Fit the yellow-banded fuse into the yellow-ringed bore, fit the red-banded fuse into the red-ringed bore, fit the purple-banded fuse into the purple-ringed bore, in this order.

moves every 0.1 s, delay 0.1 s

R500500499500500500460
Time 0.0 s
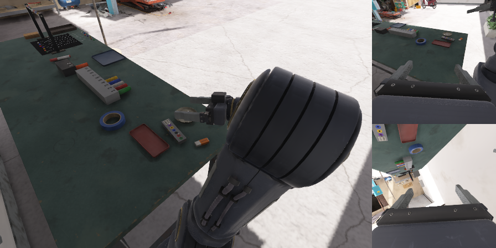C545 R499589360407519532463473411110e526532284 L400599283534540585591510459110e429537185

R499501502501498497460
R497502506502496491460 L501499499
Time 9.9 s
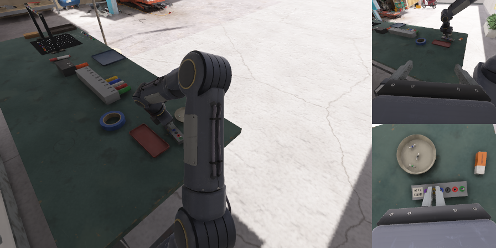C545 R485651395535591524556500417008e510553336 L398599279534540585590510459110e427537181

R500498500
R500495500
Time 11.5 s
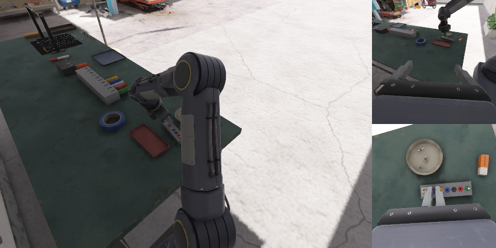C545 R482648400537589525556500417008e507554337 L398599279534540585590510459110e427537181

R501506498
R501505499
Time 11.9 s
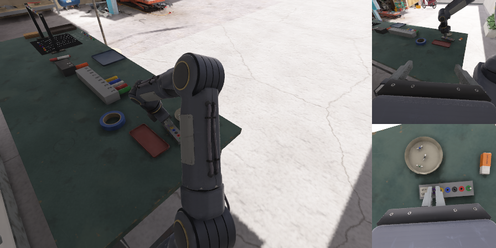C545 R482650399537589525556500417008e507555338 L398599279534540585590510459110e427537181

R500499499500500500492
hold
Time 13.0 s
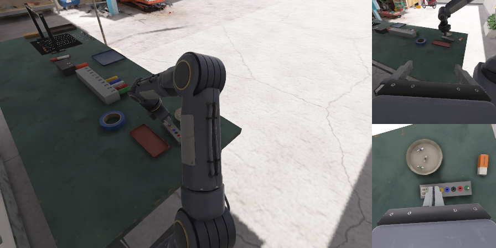C545 R482647399537589525556500417004e507554337 L398599279534540585590510459110e427537181

R507493490
R512496482e512491490
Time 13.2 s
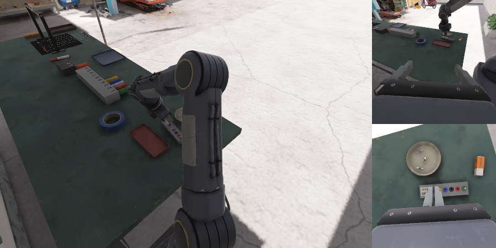C545 R483645398537589525556500417004e508553336 L398599279534540585590510459110e427537181

R516498477
R517499475
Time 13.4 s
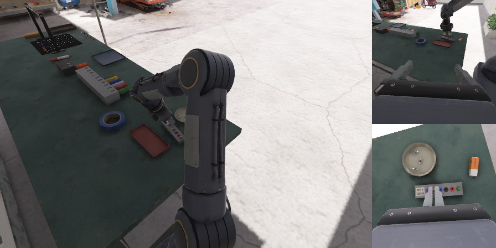C545 R486644394537589525556500417004e510551333 L398599279534540585590510459110e427537181

R516500475
R513502480
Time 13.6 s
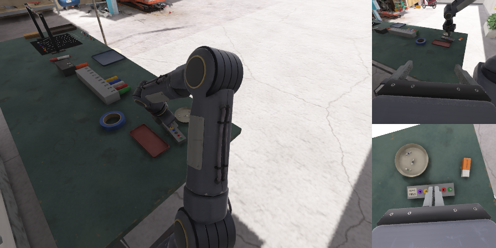C545 R491644393537589525556500417004e515547334 L400599282534540585591510459110e430537185

R509504486
R505506493
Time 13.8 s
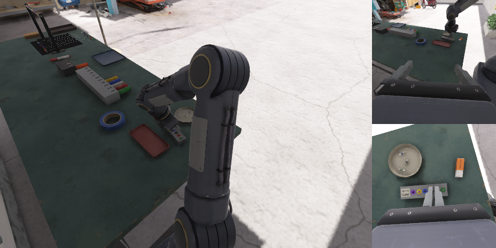C545 R493645389537589525556500417004e517545331 L400599282534540585591510459110e430537185

R502506498
R501504499
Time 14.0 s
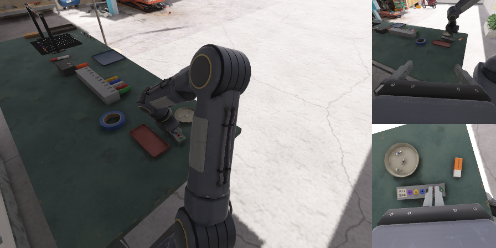C545 R494646388537589525556500417004e517545331 L400599283534540585591510459110e430537185

hold
hold
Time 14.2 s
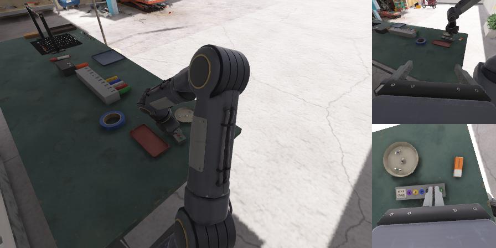C545 R493648384537589525556500417004e515546327 L398599279534540585590510459110e427537181

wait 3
R500500499
R500501499
R500502499
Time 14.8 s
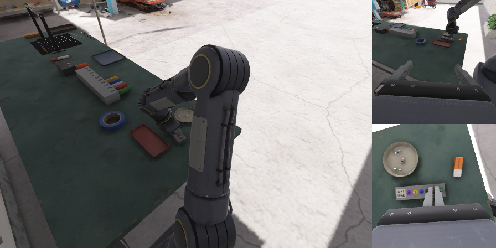C545 R493648384537589525556500417004e515546327 L398599279534540585590510459110e427537181

R501503499
R501504499
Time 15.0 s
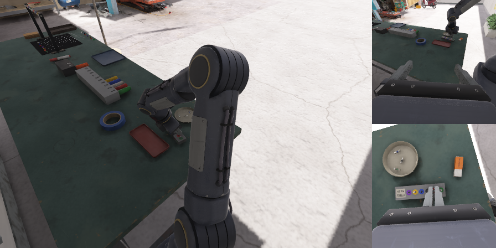C545 R492648384537589525556500417004e515546327 L398599279534540585590510459110e427537181

R500504499
R500503500
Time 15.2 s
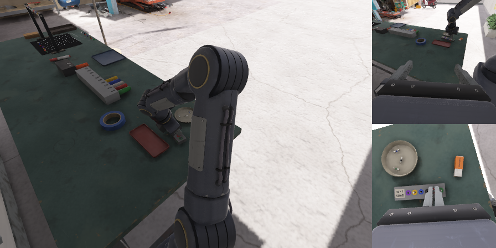C545 R494649388537589525556500417004e516546332 L400599282534540585591510459110e430537185

R501503500
R501502499
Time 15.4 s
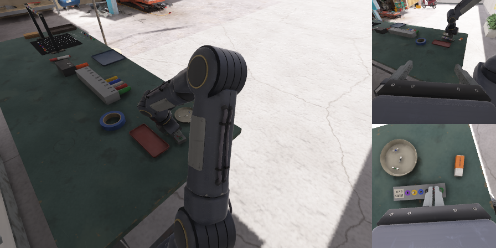C545 R493650384537589525556500417004e514547328 L398599279534540585590510459110e427537181

R501501499
hold
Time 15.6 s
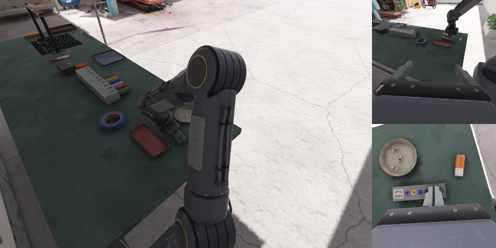C545 R493651384537589525556500417004e514547329 L398599279534540585590510459110e427537181

hold
R500500499500500500510
R500500499500500500505
hold
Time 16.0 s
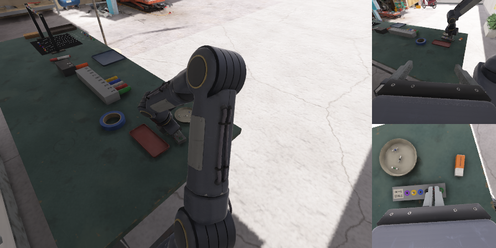C545 R494650388537589525556500417004e516547333 L400599283534540585591510459110e430537185

hold
hold
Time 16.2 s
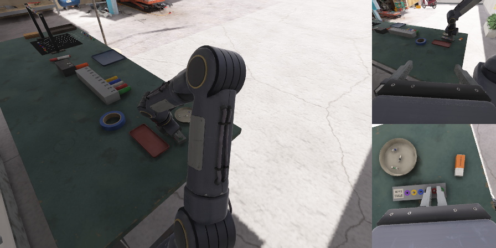C545 R494650388537589525556500417008e516547333 L400599283534540585591510459110e430537185

hold
hold
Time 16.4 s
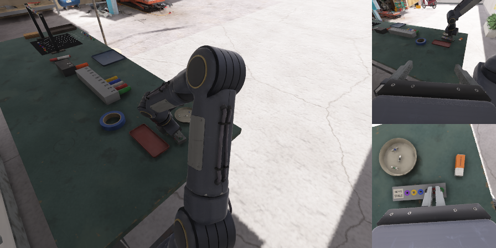C545 R493651384537589525556500417008e514547329 L398599279534540585590510459110e427537181

hold
R501496500
R501492500
R500490499
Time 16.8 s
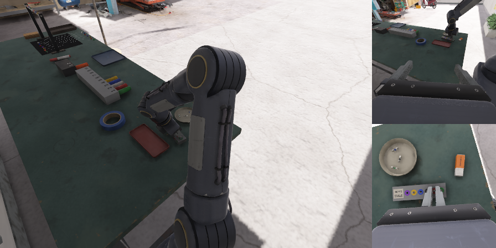C545 R493651384537589525556500417008e514547328 L398599279534540585590510459110e427537181

R500491498500500501500
R503494495499500502500
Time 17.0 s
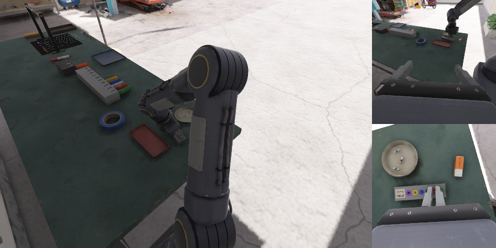C545 R493648384537589525556500417008e515546327 L398599279534540585590510459110e427537181

R506496492499500502500
R507500491498500503500
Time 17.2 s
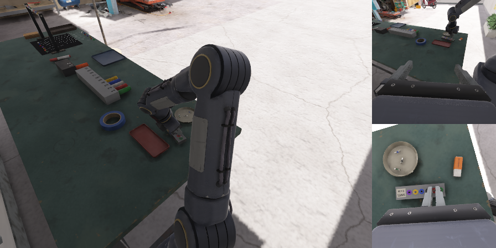C545 R493647383536590524556500417008e516545326 L398599279534540585590510459110e427537181

R506503491498500503500
R504502494
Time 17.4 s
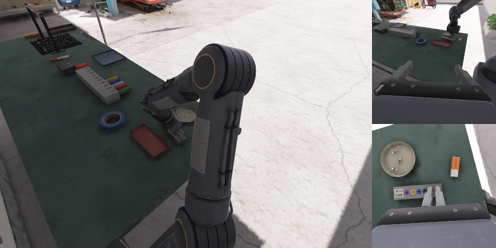C545 R495647385534591523556500417008e519544329 L400599282534540585591510459110e430537185

hold
R501500499
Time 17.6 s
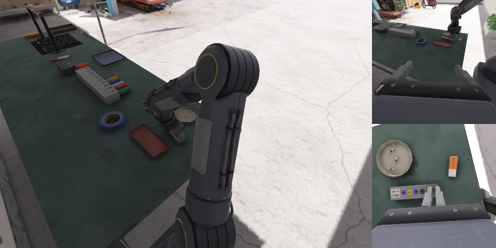C545 R496647384533592523556500417008e519543328 L400599282534540585591510459110e429537185

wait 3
R501500499
R501502498499501501500
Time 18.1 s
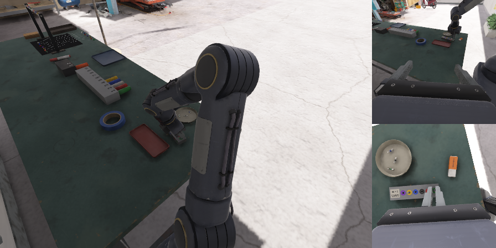C545 R497647384533592523556500417008e519543328 L400599283534540585591510459110e430537185

R501504498
R500504499500500500500
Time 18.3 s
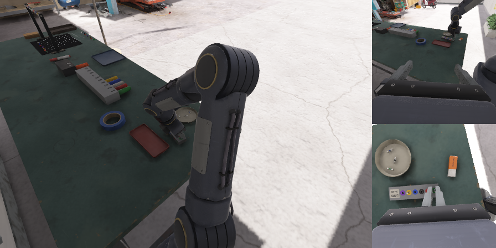C545 R497648384533592522556500417008e519544328 L400599282534540585591510459110e430537185

R500505499
R500505499
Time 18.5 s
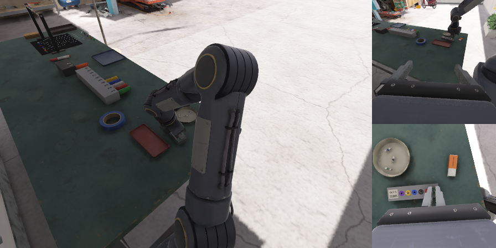C545 R497649384533592522556500417008e519544329 L400599282534540585591510459110e430537185

hold
hold
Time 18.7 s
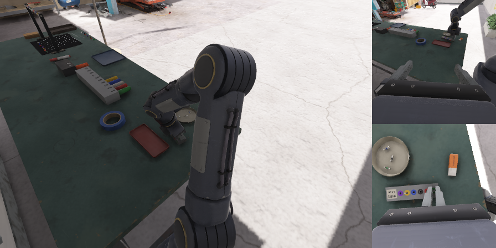C545 R497650384533592522556500417008e519544329 L400599282534540585591510459110e430537185

R501499500500500500492
hold
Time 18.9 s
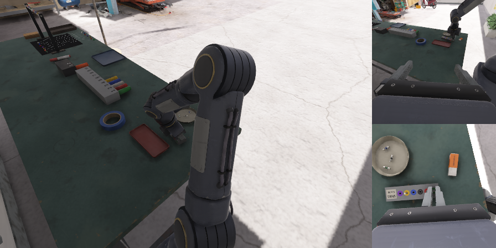C545 R495651379533592522555500417008e517545325 L398599279534540585590510459110e427537181

hold
hold
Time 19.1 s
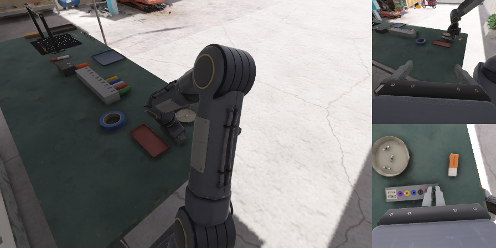C545 R497651384533592522556500417008e519544330 L400599283534540585591510459110e430537185

hold
hold
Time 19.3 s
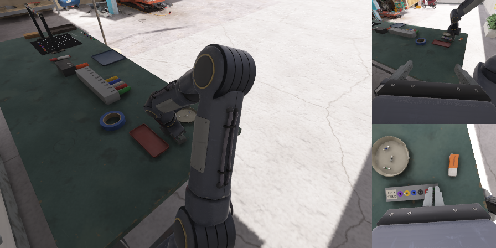C545 R497651384533592522556500417004e519544329 L400599282534540585591510459110e430537185

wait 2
R500495499
R500490499
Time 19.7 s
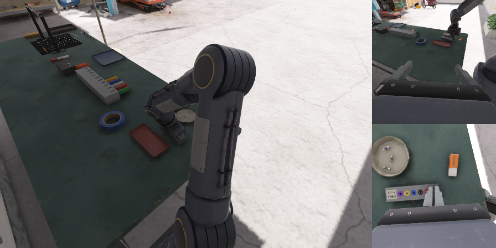C545 R497650384533592522556500417004e519544329 L400599283534540585591510459110e430537185

R500487499
R500487500
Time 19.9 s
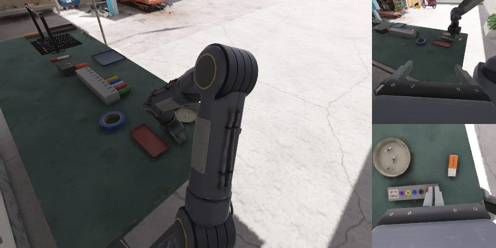C545 R495649380533592522556500417004e518544324 L398599279534540585590510459110e427537181

R497490505
R492493512
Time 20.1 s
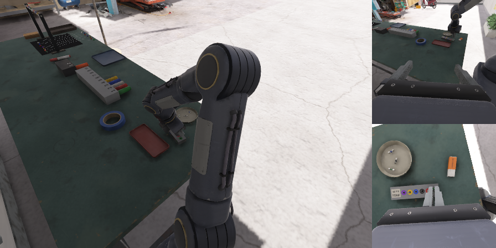C545 R496645384533592522556500417004e520543327 L400599282534540585591510459110e430537185

R486496520
R482498527
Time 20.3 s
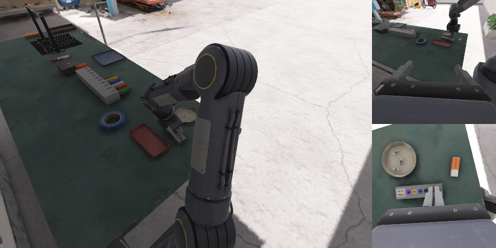C545 R494644388533592522556500417004e519544328 L400599283534540585591510459110e429537185

R480500530e488516523
R481500528501500500500e489517522
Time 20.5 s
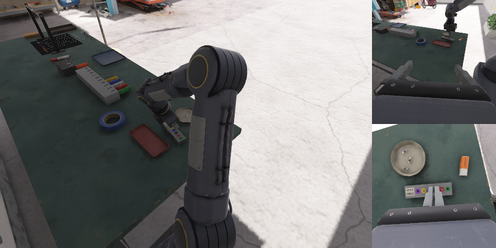C545 R490644394533592521556499417004e516546333 L400599283534540585591510459110e429537185

R485502523
R490504515
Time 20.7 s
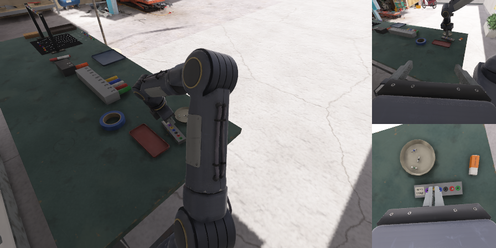C545 R484645396533592521555500417004e512551333 L398599279534540585591510459110e427537181

R495506507
R499506502
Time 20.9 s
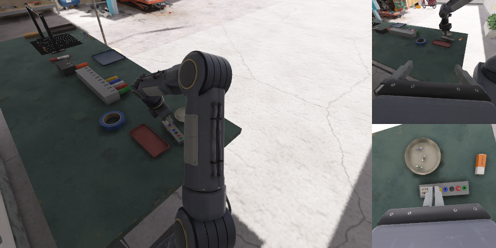C545 R482646399533592522555500417004e510553336 L398599279534540585590510459110e427537181

hold
hold
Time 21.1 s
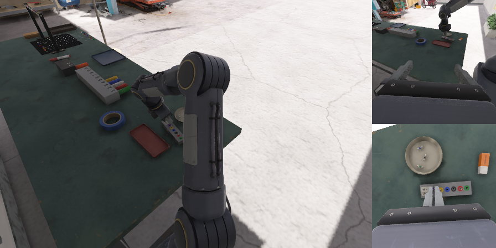C545 R482648399533592522555500417004e509554337 L398599279534540585590510459110e427537181

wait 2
R500500499
hold
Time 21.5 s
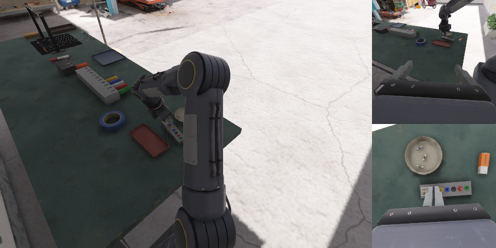C545 R482648399533592522555500417004e509554337 L398599279534540585590510459110e427537181

hold
hold
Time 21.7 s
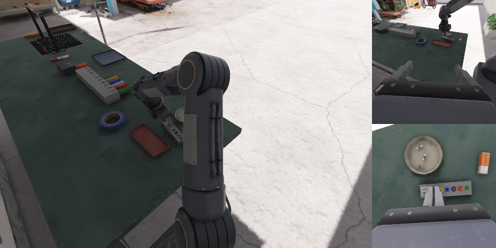C545 R482648399533592522555500417004e509554337 L398599279534540585590510459110e427537181

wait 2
R501500499
R501502499
R501503499
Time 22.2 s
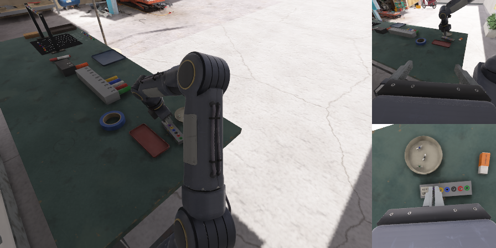C545 R482648399533592522555500417004e509554337 L398599279534540585590510459110e427537181

R500503499
R500503499
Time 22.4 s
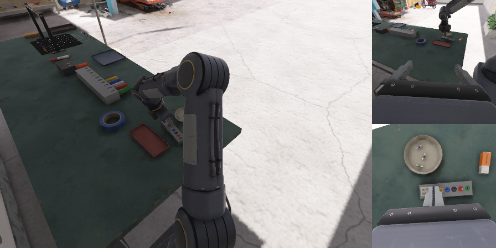C545 R482649399533592522555500417004e509554338 L398599279534540585590510459110e427537181

R501503499
R501503499
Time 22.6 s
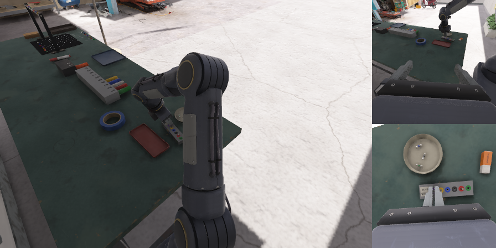C545 R482650399533592522555500417004e509555338 L398599279534540585590510459110e427537181

R501502499
R500501499
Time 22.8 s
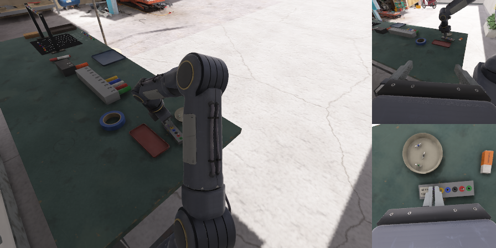C545 R482651399533592522555500417004e509555338 L398599279534540585590510459110e427537181

hold
hold
R501500499500500500510
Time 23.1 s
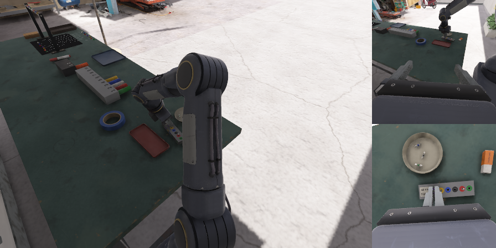C545 R482651399533592522555500417004e509555338 L398599279534540585590510459110e427537181

R501500499500500500505
hold
hold
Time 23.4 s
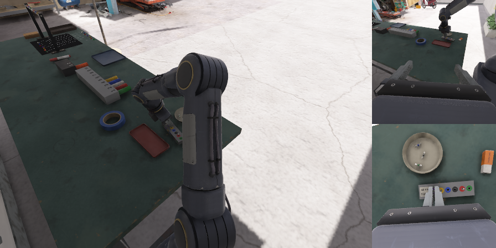C545 R482651399533592522555500417006e509555338 L398599279534540585590510459110e427537181

hold
hold
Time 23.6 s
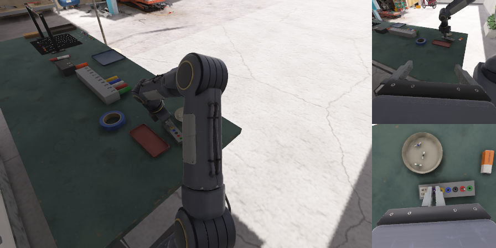C545 R482651399533592522555500417008e509555338 L398599279534540585590510459110e427537181

R500496499
R500493499
